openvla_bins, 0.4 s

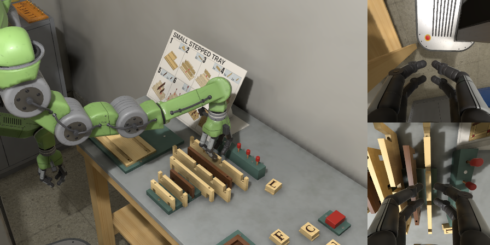R 109 97 1687, 0 79 61, 77 -39 50, 21, tips 18 -18 146, 18 18 146, -18 18 147, -18 -18 147. L -506 226 1925, 0 79 61, -91 25 -33, 9, tips 18 13 147, 18 -12 146, -18 -12 147, -18 13 146. Base. Camera 1980, 0 -79 -61

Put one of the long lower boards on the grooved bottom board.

128 128 129 128 128 128 42 128 128 128 128 128 128 128 128 128 128 128 128 128 128 128 128 128 128 19 128 128 128 128 128 128 128 128 128 128 128 128 128 128 128
